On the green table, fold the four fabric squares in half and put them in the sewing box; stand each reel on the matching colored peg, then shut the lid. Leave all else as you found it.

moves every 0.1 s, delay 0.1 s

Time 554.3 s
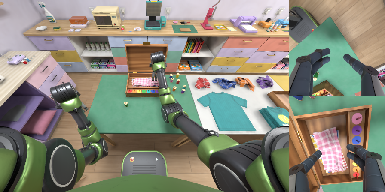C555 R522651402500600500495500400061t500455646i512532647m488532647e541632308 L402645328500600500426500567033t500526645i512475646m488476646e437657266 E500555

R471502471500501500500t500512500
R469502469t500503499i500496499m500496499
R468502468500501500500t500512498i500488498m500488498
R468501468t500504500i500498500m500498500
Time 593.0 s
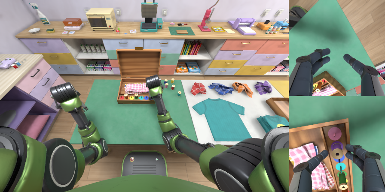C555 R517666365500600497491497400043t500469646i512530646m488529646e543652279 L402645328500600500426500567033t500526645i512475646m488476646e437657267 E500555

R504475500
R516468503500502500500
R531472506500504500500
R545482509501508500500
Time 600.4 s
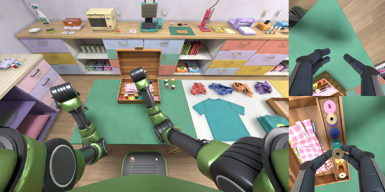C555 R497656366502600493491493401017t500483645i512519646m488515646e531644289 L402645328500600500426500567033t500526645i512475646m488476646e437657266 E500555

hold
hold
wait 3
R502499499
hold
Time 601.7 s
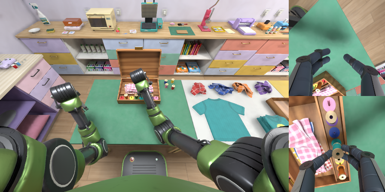C555 R496658366502600493491493401017t500483645i512519646m488515646e532645287 L402645328500600500426500567033t500526645i512475646m488476646e437657266 E500555

R501507499
R501507499
R501508499
R501509499
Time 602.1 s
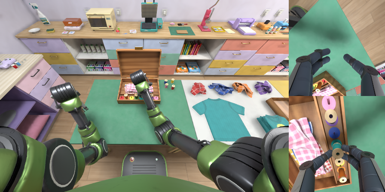C555 R496661366502600493491493401017t500483645i512519646m488515646e532646286 L402645328500600500426500567033t500526645i512475646m488476646e437657266 E500555

R501509499
R501509499
R501508499
R501506499
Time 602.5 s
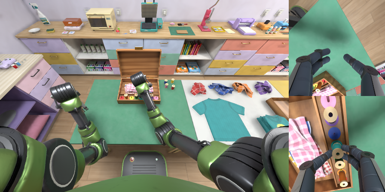C555 R496664366502600493491493401017t500483645i512519646m488515646e533646285 L402645328500600500426500567033t500526645i512475646m488476646e437657266 E500555

R500504499
Rt500506499
hold
R501500499
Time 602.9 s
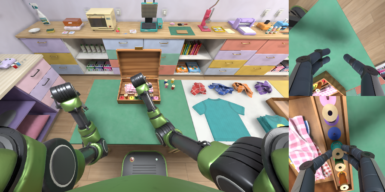C555 R496666366502600493491493401017t500483645i512519646m488515646e533647285 L402645328500600500426500567033t500526645i512475646m488476646e437657267 E500555

hold
hold
Rt500503499i500495499m500498499
Rt500499500i500499500m500499500
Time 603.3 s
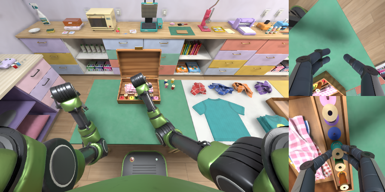C555 R496666366502600493491494401017t500483645i512519646m488515646e533647285 L402645328500600500426500567033t500526645i512475646m488476646e437657267 E500555

Rt500498500i500502500m500502500
Rt500497500i500503500m500503500
Rt500497500i500504500m500505500
Rt500492500i500508500m500509500
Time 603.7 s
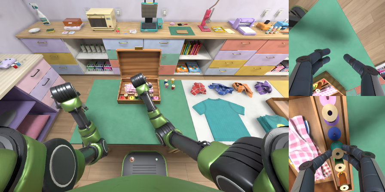C555 R496666366502600493491493401021t500480645i512521646m488517646e533647285 L402645328500600500426500567033t500526645i512475646m488476646e437657267 E500555

Rt500490500i500508500m500511501
hold
Rt500495500m500506501
hold
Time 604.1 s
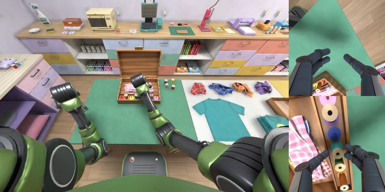C555 R496666366502600493491493401041t500470645i512529646m488528646e533647285 L402645328500600500426500567033t500526645i512475646m488476646e437657267 E500555

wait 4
R501498499
hold
hold
hold
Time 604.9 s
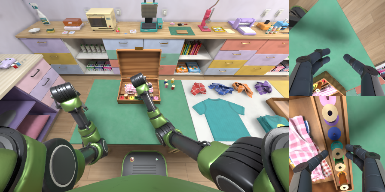C555 R496666366502600493491493401043t500469645i512530646m488529647e533647285 L402645328500600500426500567033t500526645i512475646m488476646e437657266 E500555

R502485500
R504471501
R516464507500502500500
R530468512500504500500
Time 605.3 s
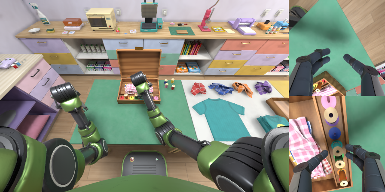C555 R497661366502600493491494401043t500469645i512530646m488529647e532646286 L402645328500600500426500567033t500526645i512475646m488476646e437657266 E500555

R544480518501506500500
R552492522501508500500
R556499524502510500500
R556502524502510500500
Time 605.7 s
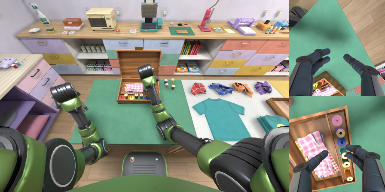C555 R510653372501600494484494401043t500469645i512530646m488529647e536644292 L402645328500600500426500567033t500526645i512475646m488476646e437657266 E500555

R556503523502510500500
R557503523502510499500
R557503524502510499500
R556503523502510499500
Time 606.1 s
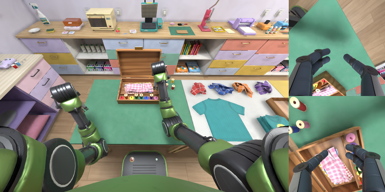C555 R533654382501600496470496405043t500469645i512530646m488529647e546643296 L402645328500600500426500567033t500526645i512475646m488476646e437657266 E500555

R556503524502511500500
R556504524502511500500
R555506523502510500500
R552509521502509500500
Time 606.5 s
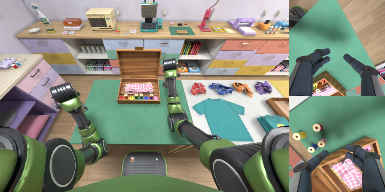C555 R554656391500600498457498410043t500469645i512530646m488529647e553640301 L402645328500600500426500567033t500526645i512475646m488476646e437657266 E500555

R543514517502507500500
R532519513
R518515507501502499500
hold
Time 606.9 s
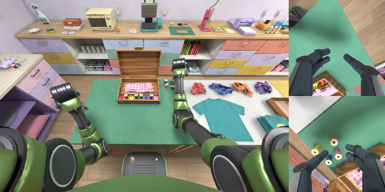C555 R568661397500600499451499413043t500469645i512530646m488529647e558639302 L402645328500600500426500567033t500526645i512475646m488476646e437657266 E500555

R502501500
hold
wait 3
R499499499
hold
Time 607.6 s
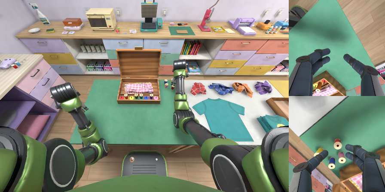C555 R570663398501600500450500413043t500469645i512530646m488529647e559639302 L402645328500600500426500567033t500526645i512475646m488476646e437657266 E500555

hold
hold
R500506499
R500514498501500501500
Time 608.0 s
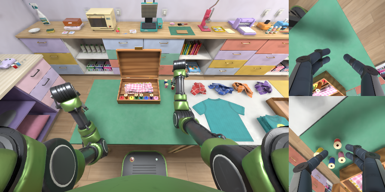C555 R569663398501600500450500413043t500469645i512530646m488529647e558639302 L402645328500600500426500567033t500526645i512475646m488476646e437657266 E500555

R500523498
R500527498
R500526498
R500521499
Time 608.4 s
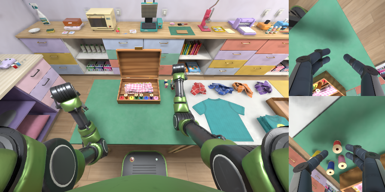C555 R569672398500600500450500413043t500469645i512530646m488529647e558641299 L402645328500600500426500567033t500526645i512475646m488476646e437657266 E500555

R500513499
hold
hold
hold
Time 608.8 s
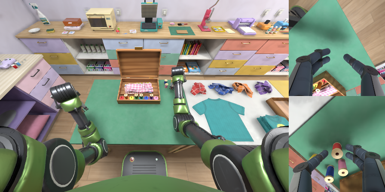C555 R569676398500600500450500413043t500469645i512530646m488529647e558642298 L402645328500600500426500567033t500526645i512475646m488476646e437657266 E500555

Rt500504500i500496500m500495500
Rt500512500i500488500m500488500
Rm500488500
Rt500511500i500489500m500489500
Rt500504499i500497499m500496499
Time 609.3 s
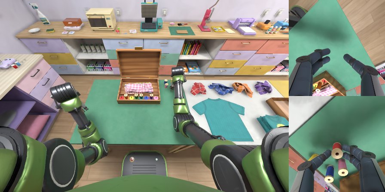C555 R569676398500600500450500413021t500480646i512519647m488518647e558642298 L402645328500600500426500567033t500526645i512475646m488476646e437657266 E500555

Rt500507497i500494498m500494498
Rt500511495i500491496m500492496
Ri500490497
Rt500510496i500489496m500493497
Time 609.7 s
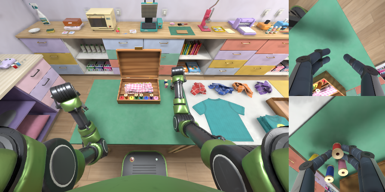C555 R569676398500600500450500413017t500483644i512519646m488515645e558642298 L402645328500600500426500567033t500526645i512475646m488476646e437657266 E500555

Rt500506498i500492497m500496499
hold
hold
R500487499i500492498
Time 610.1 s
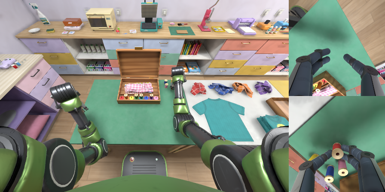C555 R569676398500600500450500413017t500483644i512519646m488515646e558642298 L402645328500600500426500567033t500526645i512475646m488476646e437657266 E500555

R500475499500499500500
R499460499500497500500
R495452498499496500500
R487450496499494500500
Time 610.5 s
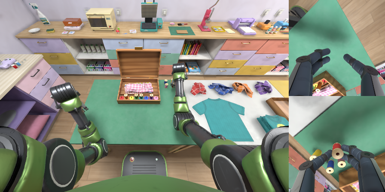C555 R568664398500600500453500412017t500483644i512519646m488515646e558640301 L402645328500600500426500567033t500526645i512475646m488476646e437657266 E500555

R477454493499493500500
R466465489499493500500
R458476487499494499500
R451488485499494499500
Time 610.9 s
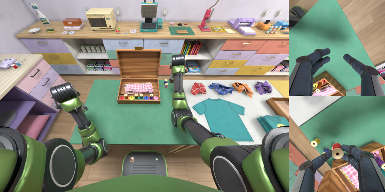C555 R557650395500600499460500408017t500483644i512519646m488515646e554638304 L402645328500600500426500567033t500526645i512475646m488476646e437657266 E500555

R448495484499495500500
R446498483499495500500
R446499483499495500500
R446499483499495500500
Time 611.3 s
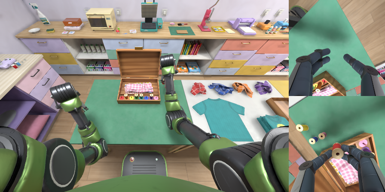C555 R540649390501600499466499406017t500483644i512519646m488515646e548638302 L402645328500600500426500567033t500526645i512475646m488476646e437657266 E500555

R446499484499495501500
R447499484499495500500
R448499484499495500500
R447499484499495500500
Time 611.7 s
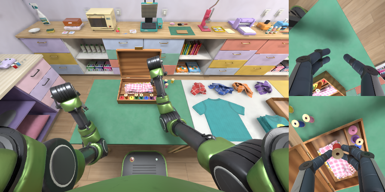C555 R518649384502600497472498404017t500483644i512519646m488515646e537639299 L402645328500600500426500567033t500526645i512475646m488476646e437657266 E500555

R447499484500495500500
R446500484500495501500
R447500484499495501500
R447499484499495500500
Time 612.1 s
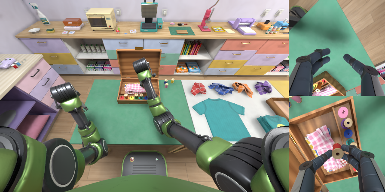C555 R498649378502600497479497402017t500483644i512519646m488515646e528637297 L402645328500600500426500567033t500526645i512475646m488476646e437657266 E500555

R446499483499495500500
R446499483500495500500
R447499483500495500500
R448499484499495501500
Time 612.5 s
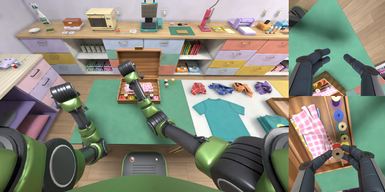C555 R478649373503600496485497401017t500483644i512519646m488515646e519634296 L402645328500600500426500567033t500526645i512475646m488476646e437657266 E500555

R449500484499495501500t500506499i500491497
R451505485500496501500
R456511486500497500500
R469518490500498500500
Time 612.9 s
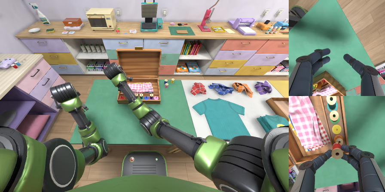C555 R462650368502600495490496401017t500482645i512518646m488514645e512630295 L402645328500600500426500567033t500526645i512475646m488476646e437657266 E500555

R483522494
R495517497
hold
hold
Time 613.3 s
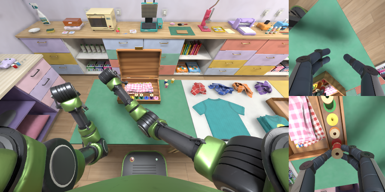C555 R455657366503600495491496401017t500482645i512518646m488514645e509629293 L402645328500600500426500567033t500526645i512475646m488476646e437657266 E500555

hold
R501501498502500501500
R501502498505500501500
R501504498
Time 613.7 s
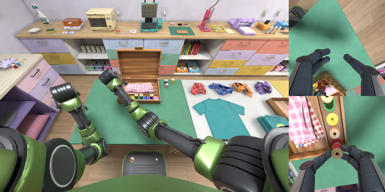C555 R455658366502600498491498400017t500482645i512518646m488514645e510631292 L402645328500600500426500567033t500526645i512475646m488476646e437657266 E500555

R501505498
R501507499
R501509499
R501509499
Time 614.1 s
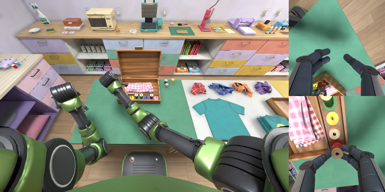C555 R455660366502600500491500400017t500482645i512518646m488514645e510632290 L402645328500600500426500567033t500526645i512475646m488476646e437657266 E500555

R501509499
R501509499
R501509499
R501507499
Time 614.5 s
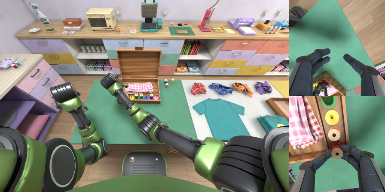C555 R455664366502600500491500400017t500482645i512518646m488514645e511633290 L402645328500600500426500567033t500526645i512475646m488476646e437657266 E500555

R501506499
R501504499
hold
hold
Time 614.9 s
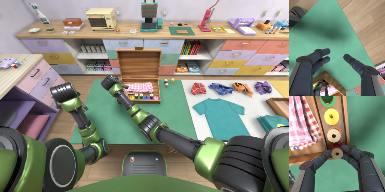C555 R455666366502600500491500400017t500482645i512518646m488514645e511633290 L402645328500600500426500567033t500526645i512475646m488476646e437657267 E500555

hold
hold
hold
R502500499
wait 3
Rt500503499i500496499m500499500
Rt500499500i500499500m500499500
Rt500498500i500502500m500502500
Rt500497500i500503500m500503500
Rt500497500i500504500m500504500
Rt500492500i500508500m500510500
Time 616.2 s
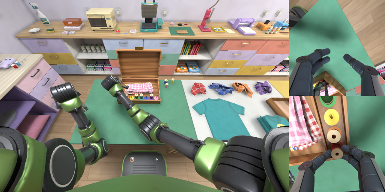C555 R455666366502600500491500400022t500479645i512520646m488516646e512634289 L402645328500600500426500567033t500526645i512475646m488476646e437657266 E500555

Rt500491500i500508500m500512501
Rt500492500i500507500
hold
Rm500503500
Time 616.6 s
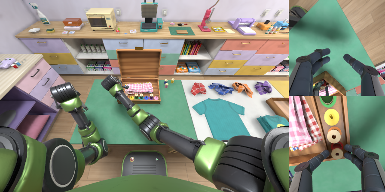C555 R455666366502600500491500400041t500470645i512529646m488527646e512634289 L402645328500600500426500567033t500526645i512475646m488476646e437657267 E500555

hold
hold
hold
R501498499
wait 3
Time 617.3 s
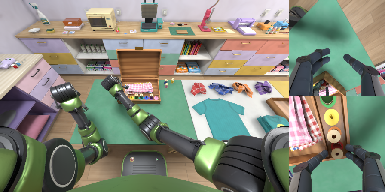C555 R455666366502600500491500400043t500469645i512530646m488529646e512634289 L402645328500600500426500567033t500526645i512475646m488476646e437657266 E500555

R501485500
R503471500
R513461504500502500500
R524462508500505500500
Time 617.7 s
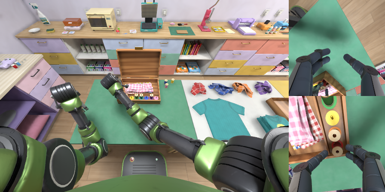C555 R456661366502600500491500400043t500469645i512530646m488529646e511633290 L402645328500600500426500567033t500526645i512475646m488476646e437657266 E500555

R538472513500508500500
R548485516500510500500
R554496519500512500500
R555501520500512500500
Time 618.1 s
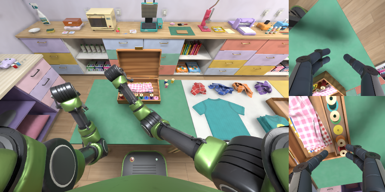C555 R467651371502600500483500402043t500469645i512530646m488529646e514632294 L402645328500600500426500567033t500526645i512475646m488476646e437657267 E500555

R555502520500513500500
R554503519500512500500
R554503519501513500500
R555503519501513500500
